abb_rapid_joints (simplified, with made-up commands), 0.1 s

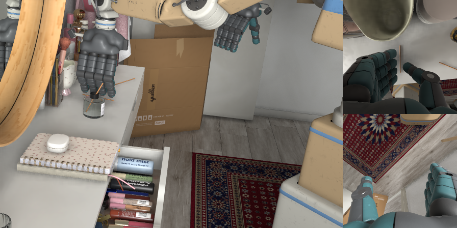R joints 50 12 48 14 -96 -84, 662 -241 93, 0 0 -100, 0 100 0, 156, tips 0 -96 181, 43 93 184, 14 93 184, -14 93 184, -43 93 184. L joints 41 31 43 25 -89 113, 598 481 43, -3 4 -100, 56 -83 -5, 16, tips 0 22 180, 43 -19 183, 14 -19 183, -14 -19 183, -43 -19 183. Torso joints 681. Camera -623 1373 605, 66 -65 -39, -67 -74 11
T_ROB_R: MoveAbsJ [50.1,11.8,47.6,13.7,-96.1,-84.2], v10, fine, tool0;
T_ROB_R: g_MoveTo 156.4;
T_ROB_R: Set_thumb [0.0,-95.8,180.6];
T_ROB_R: Set_index [42.7,92.9,183.7];
T_ROB_R: Set_middle [14.2,92.9,183.7];
T_ROB_R: Set_ring [-14.2,92.9,183.7];
T_ROB_R: Set_little [-42.7,92.9,183.7];
T_ROB_L: MoveAbsJ [40.7,31.0,43.3,24.8,-88.8,113.1], v10, fine, tool0;
T_ROB_L: g_MoveTo 15.6;
T_ROB_L: Set_thumb [0.0,22.3,180.1];
T_ROB_L: Set_index [42.7,-19.1,183.2];
T_ROB_L: Set_middle [14.2,-19.1,183.2];
T_ROB_L: Set_ring [-14.2,-19.1,183.2];
T_ROB_L: Set_little [-42.7,-19.1,183.2];
Set_torso [681.3];

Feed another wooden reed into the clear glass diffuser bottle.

T_ROB_R: MoveAbsJ [50.2,11.8,47.4,13.7,-96.0,-84.2], v10, fine, tool0;
T_ROB_L: MoveAbsJ [40.4,31.0,43.6,24.8,-88.9,113.1], v20, fine, tool0;
T_ROB_L: g_MoveTo 15.8;
T_ROB_L: Set_thumb [0.0,22.6,180.0];
T_ROB_L: Set_index [42.7,-19.2,183.1];
T_ROB_L: Set_middle [14.2,-19.7,183.1];
T_ROB_L: Set_ring [-14.2,-19.2,183.1];
T_ROB_L: Set_little [-42.7,-19.2,183.1];
